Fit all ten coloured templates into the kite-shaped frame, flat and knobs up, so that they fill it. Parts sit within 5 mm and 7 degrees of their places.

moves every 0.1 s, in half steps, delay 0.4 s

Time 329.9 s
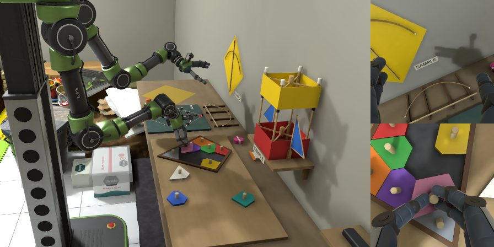C526 R505688590538592496492499400003t500489644i512508647m488509646e410648529 L531640699594534500486536408126t500575645i512426647m488426647e417638661

R522500464495418497500
R517506469498432499500
R511520479498452499500
R505534488498474499500
R500534494498488500500
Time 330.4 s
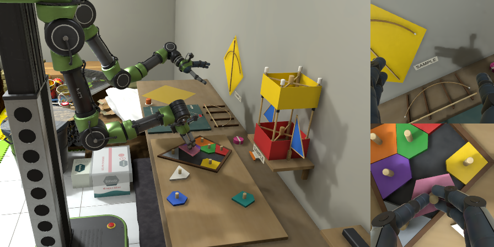C526 R510688582536592518556494418003t500489644i512508647m488509646e421647530 L531640699594535500486536408126t500575645i512426647m488426647e417637661

R497526497
R498514499500500500500
hold
hold
Rt500506498i500494497m500493497
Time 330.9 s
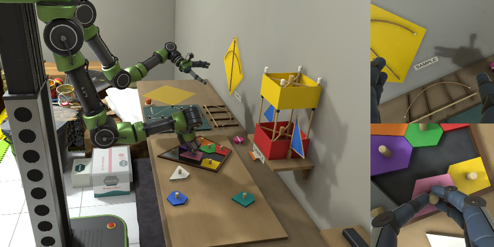C526 R512694579529592526578493437003t500489644i512508647m488509646e426645531 L531640699594535500486536408126t500575645i512426647m488426647e417638661

hold
hold
R498502499495496497500
R498504500492494494500
R498506500494494493500
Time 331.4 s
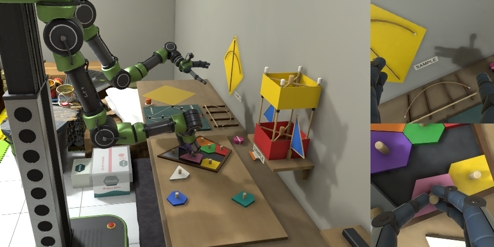C526 R513695579530592526577493437003t500489644i512507646m488509646e426645531 L531640699594535500486536408126t500575645i512426647m488426647e417638661

R498506500497498497500
R500512500495500503500
R502516500492500510500
R504516499492500510500
R503512497492500510500
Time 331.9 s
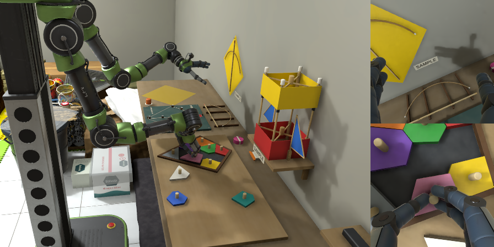C526 R512696579532592524579488440003t500488644i512507646m488509646e425645531 L531640699594535500486536408126t500575645i512426647m488426647e417638661

R501508496
R501504496497500505500
hold
hold
R500500498
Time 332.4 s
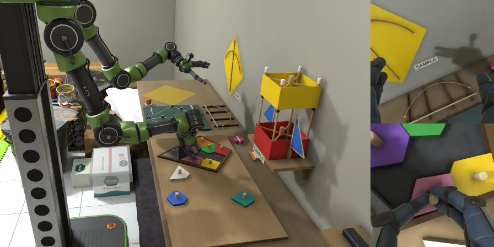C526 R513699579526595519579490440003t500489644i512507646m488509646e430644533 L531640699594535500486536408126t500575645i512426647m488426647e417638661

hold
hold
hold
Rt500503499i500498499m500496498
R499498496t500501500i500499500m500499500
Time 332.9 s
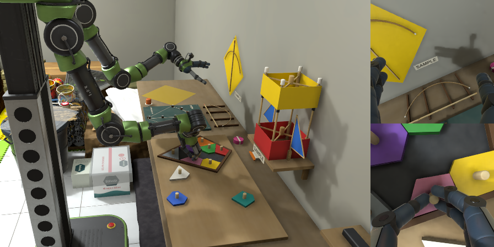C526 R513700579524595518580491440002t500489644i512507646m488509646e431644533 L531640699594535500486536408126t500575645i512426647m488426647e417638661

R499496496t500498500i500502500m500502500
R499494496t500497500i500503500m500503500
R498488499t500496500i500504500m500504500
R498478499t500491500i500512500m500510500
R498462499t500487500i500515500m500513500
R501450496500502500500t500491500
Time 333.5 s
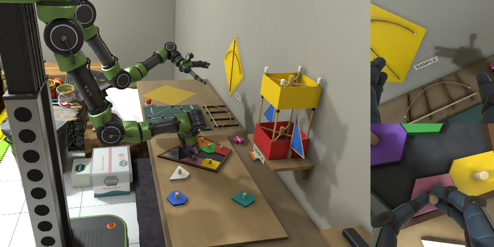C526 R514699578524595518580491440007t500486645i512509646m488511646e431644533 L531640699594535500486536408126t500575645i512426647m488426647e417638661

R512454483502514500500t500495500
R524470465502528500500t500499501
R544486437504550499500
R561494416506570499500
R574498399507584496500
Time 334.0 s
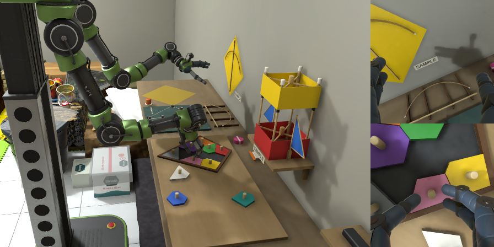C526 R514691578525595518578491438033t500474645i512524646m488524646e431644533 L531640699594534500486536408126t500575645i512426647m488426647e417638661

R578500394507590494500
R580500391507592494500
R582498391504592493500
R584498390504592493500
R584498390502594491500
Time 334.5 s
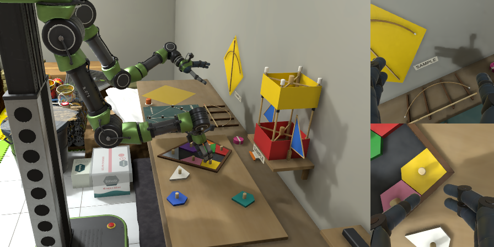C526 R528690559532594506535494407034t500474646i512525646m488525646e431644528 L531640699594535500486536408126t500575645i512426647m488426647e417638661

R584498390502594491500
R584498392500592490500
R580498399500586490500
R572498410498578490500
R553502431498560492500
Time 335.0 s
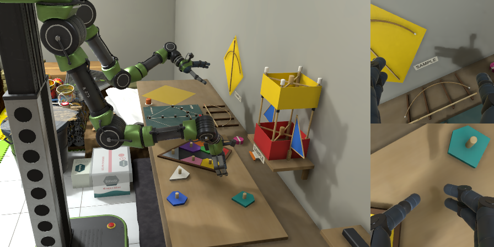C526 R547690534533593484464497407034t500474646i512525646m488525646e436642525 L531640699594535500486536408126t500575645i512426647m488426647e417638661

R534506456499538494500
R515512478500520498500
R506512490
hold
hold
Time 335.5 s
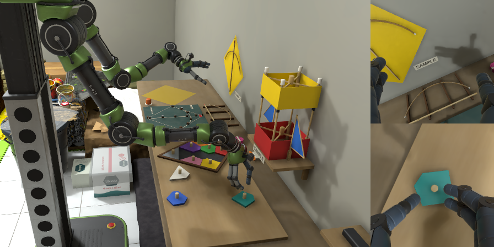C526 R562691515524592468420500439034t500474646i512525646m488525646e447637523 L531640698594535500486536408126t500575645i512426647m488426647e417638661

R498500500
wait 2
R498518500t500505500i500496500m500496500
R498534500
R498536500t500505500i500496500m500496500
R498526499t500505500i500496500m500496500
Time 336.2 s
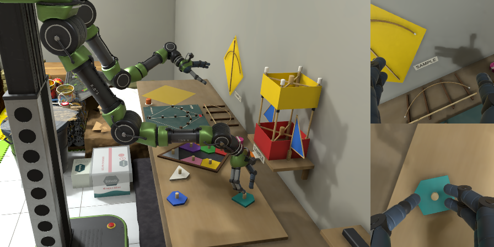C526 R563693514523592467418500442034t500474646i512525646m488525646e449636523 L531640698594535500486536408126t500575645i512426647m488426647e417638661

R498514499t500505500i500496500m500496500
R498506499t500505500i500496500m500496500
R498502500t500505500i500496500m500496500
Rt500505500i500496500m500496500
Rt500505500i500496500m500496500
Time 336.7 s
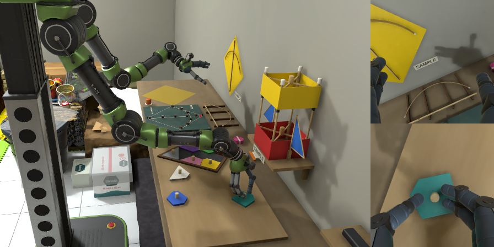C526 R563699514523592467418500442022t500481646i512520646m488520646e449636523 L531640698594535500486536408126t500575645i512426647m488426647e417638661

Rt500505500i500496500m500496500
Rt500505500i500496500m500496500
Rt500501500i500496500m500496500
Ri500501500m500498500
Rt500505498i500498499m500498499
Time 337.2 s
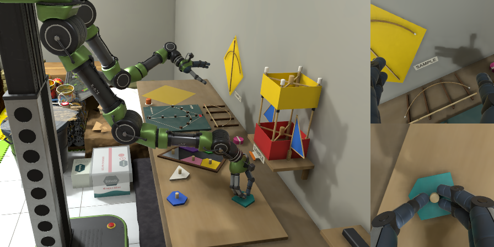C526 R563700514523591467418500442009t500488646i512514646m488515646e449636524 L531640698594535500486536408126t500575645i512426647m488426647e417638661

Rt500508496i500496498m500497498
Rt500511495i500493497m500495497
Rt500508497i500494498m500495498
Rt500505498i500496499m500496499
hold
hold
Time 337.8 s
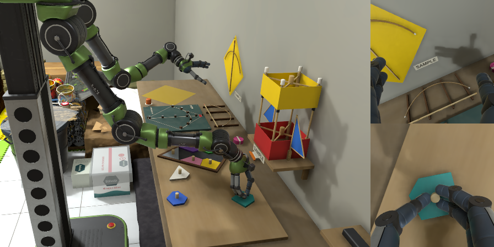C526 R563700514523592467418500442005t500491645i512512646m488513646e450636524 L531640699594535500486536408126t500575645i512426647m488426647e417638661

R498492499
R498480499
R498460499
R498442500500498498500
R496440509500492500500
R491452521498484500500
R481472548499464502500
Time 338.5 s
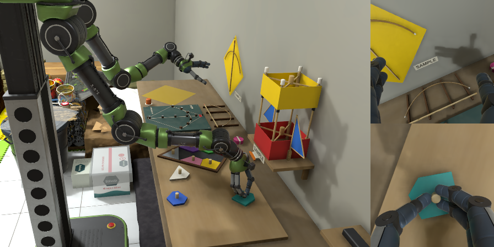C526 R563697514523592467418500442004t500491645i512512646m488513646e449636524 L531640698594535500486536408126t500575645i512426647m488426647e417638661

R471488573497446503500
R464494596496428501500
R459498609496418501500t500505498i500495498m500495498
R459498616496412501500t500506498i500494498m500494498
R459500616496410501500t500507497i500493497
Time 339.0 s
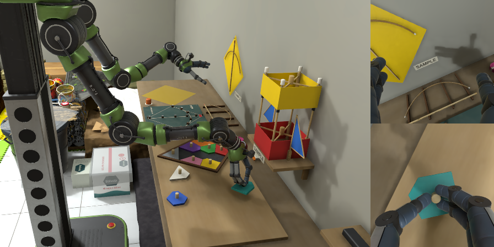C526 R560688522529591471432499427004t500491645i512512646m488513646e445638525 L531640698594535500486536408126t500575645i512426647m488426647e417638661

R459500617496410501500m500494498
R459498617496410501500
R459498617496410499500
R461498615496410499500
R461500615496410499500
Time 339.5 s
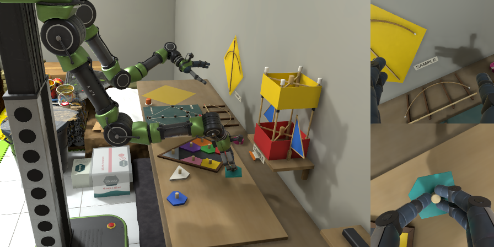C526 R551688548541591492492494400003t500492645i512512646m488512646e441640528 L531640699594535500486536408126t500575645i512426647m488426647e417638661

R462500613498412499500
R468502601498422499500
R473506581498436500500
R480520552498458500500
R488532528500478500500t500504499i500496499m500496499
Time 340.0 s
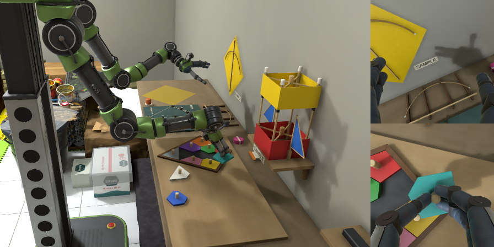C526 R543688576540590517558490419003t500492645i512512646m488512646e446637534 L531640699594535500486536408126t500575645i512426647m488426647e417638661

R494532510
R496524501
R497512497i500496498
R497504497500500500500
R500500498
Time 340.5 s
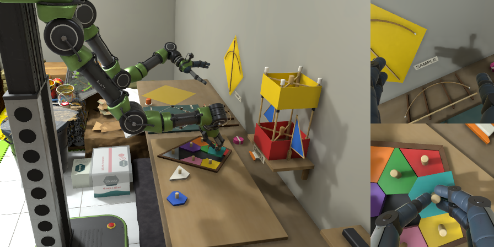C526 R539693588533590528580489442004t500491645i512512646m488512646e452633538 L531640699594535500486536408126t500575645i512426647m488426647e417638661

hold
hold
R500500498498498507500
R501502498495498514500
R501502498495498514500
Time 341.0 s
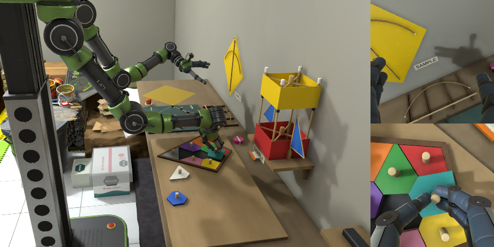C526 R539695588532590528581489442004t500491645i512512646m488512646e452633538 L531640699594535500486536408126t500575645i512426647m488426647e417638661

R500504498
R498506499
R497508497
R495508495
R494506493
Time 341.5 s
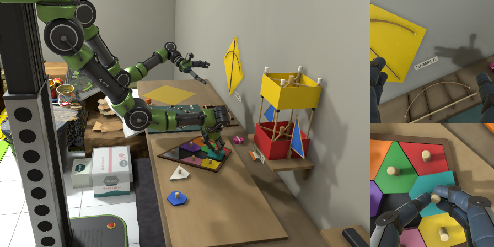C526 R539696588526593526582493443004t500491645i512512646m488512646e457630540 L531640699594535500486536408126t500575645i512426647m488426647e417638661

R497508497497500505500
R502508500494500510500
R502508501493500514500
R502506501493500514500
R504504501495500512500
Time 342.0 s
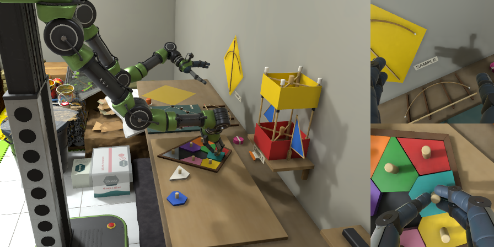C526 R539698587525593525582494443004t500491645i512512646m488512646e457630540 L531640699594535500486536408126t500575645i512426647m488426647e417638661

R504502501496500507500
R502500500
hold
hold
hold
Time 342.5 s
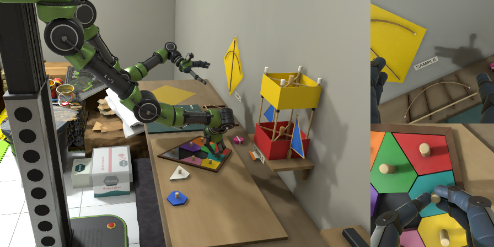C526 R540700588516596521582499443004t500491645i512512646m488512646e465622543 L531640699594535500486536408126t500575645i512426647m488426647e417638661

R500498498t500502499i500498499m500498499
R500496498t500501500i500500501m500500501
Rt500498500i500502500m500502500
R500494498t500497500i500503500m500503500
R498488499t500496500i500504500m500504500
R497476497t500490500i500509500m500508500
R495460497t500486500i500512500m500512500
R495448495i500508500m500508500
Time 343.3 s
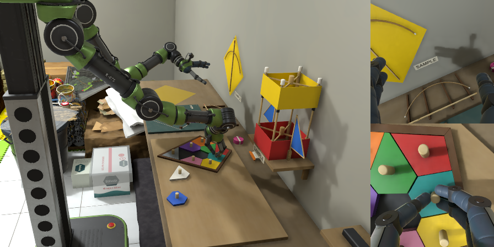C526 R540700588516597520582499443007t500489646i512513646m488513647e466621543 L531640699594535500486536408126t500575645i512426647m488426647e417638661

R482456486500502498500m500505500
R466472471499506496500
R438488450498512492500
R416494430498516490500i500501500
R399498416497518488500
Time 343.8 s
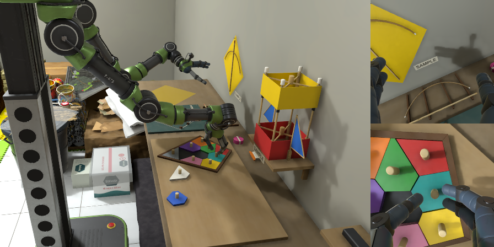C526 R540692588516597520582499443032t500475646i512524646m488524647e462625542 L531640699594535500486536408126t500575645i512426647m488426647e417638661

R391500410497520488500
R388500408495520489500
R391500410493520489500
R399500416493520489500
R409502426494518491500
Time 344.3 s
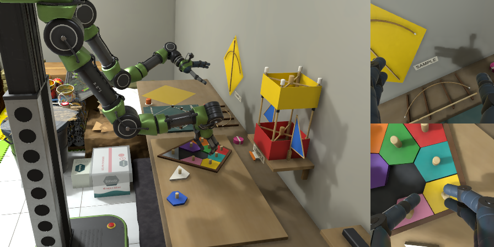C526 R524690574525596517575492435034t500474646i512525646m488525647e436642532 L531640699594534499486536408126t500575645i512426647m488426647e417638661

R433508447497514495500
R458516465497508497500
R482520484
R492518492
hold
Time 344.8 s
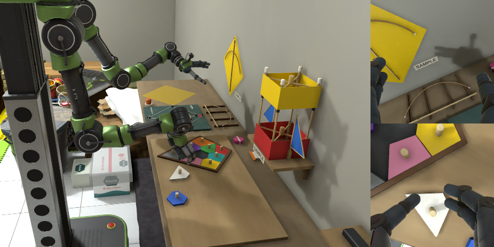C526 R501690555534594508564483425034t500474646i512525646m488525647e407648525 L531640699594534500486536408126t500575645i512426647m488426647e417637661

R500504498
hold
hold
hold
R498518500t500505500i500496500m500496500
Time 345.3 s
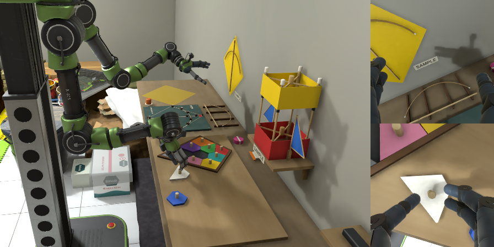C526 R498693552535593506562482423034t500474646i512525646m488525647e404649524 L531640699594535500486536408126t500575645i512426647m488426647e417637661

R498534500t500506500m500495500
R498536500t500506500i500496500m500495500
R498524499t500506500i500496500m500495500
R498514499t500506500i500496500m500495500
R498508499t500506500i500496500m500495500
Rt500506500i500496500m500495500
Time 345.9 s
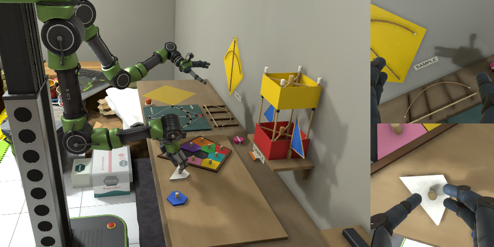C526 R498697552535593506562482423027t500478646i512522646m488521647e404649524 L531640699594535500486536408126t500575645i512426647m488426647e417637661

Rt500506500i500496500m500495500
Rt500506500i500496500m500495500
Rt500506500i500496500m500495500
Rt500500499i500496501m500499500
Rt500502499i500501500m500499499
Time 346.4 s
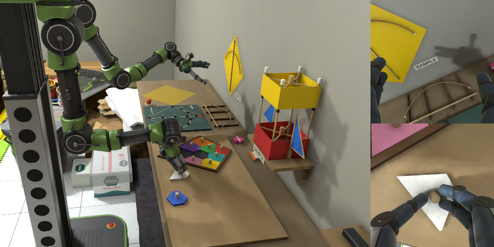C526 R498700552535593506562482423012t500487646i512517646m488515647e403649524 L531640699594535500486536408126t500575645i512426647m488426647e417637661

Rt500505498i500498499m500496498
Rt500509497i500496498m500494498
R500490498t500510496i500494497m500492497
R498478499i500493497
R498456500
R499438502
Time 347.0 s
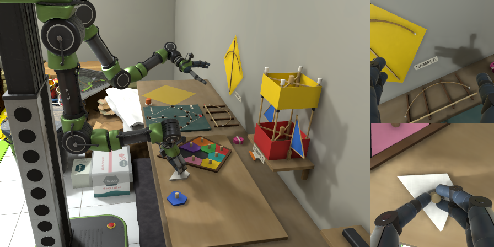C526 R498700552535593506562482423005t500491646i512514647m488512647e403649524 L531640699594535500486536408126t500575645i512426647m488426647e417637661

R500440515498496499500
R502454534498492499500
R505474571493482496500
R509488603490474494500
R511498627489468490500
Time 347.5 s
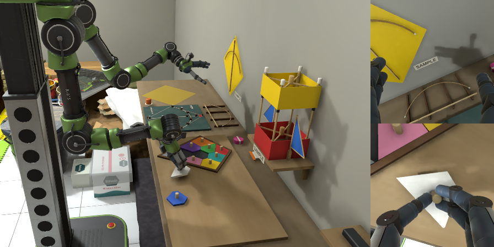C526 R498691553536593506562481424003t500492645i512513646m488511646e404649524 L531640699594535500486536408126t500575645i512426647m488426647e417637661

R511500635489466490500
R509500628490466492500
R507504612492470494500
R505518577495480495500
R502532543497488497500
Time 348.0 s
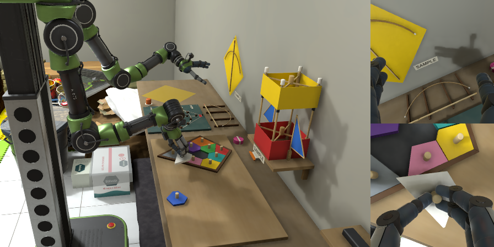C526 R500688573539592506573474437003t500492645i512513646m488511646e413648529 L531640699594535500486536408126t500575645i512426647m488426647e417637661

R500534515
R499526502
R498516499
hold
hold
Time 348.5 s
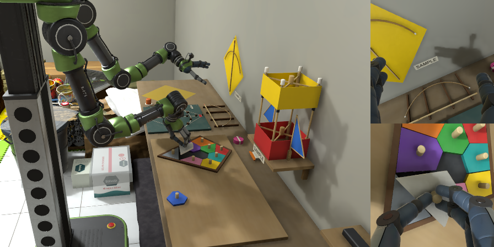C526 R502693593541591508582467452003t500492645i512513646m488510646e420646535 L531640699594535500486536408126t500575645i512426647m488426647e417638661

hold
R498502499503510503500
R498506499505520505500
R498508499503518503500
R498508499
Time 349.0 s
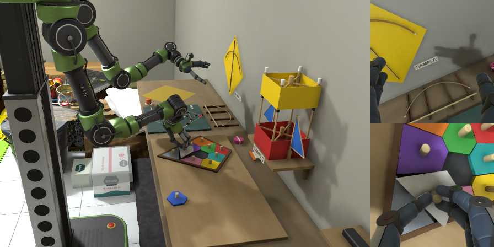C526 R502695593541591508582467452003t500492645i512513646m488510646e420646535 L531640699594535500486536408126t500575645i512426647m488426647e417638661

R500508498
R500508498
R499506502
R497504505502500501500
R499506504502500508500
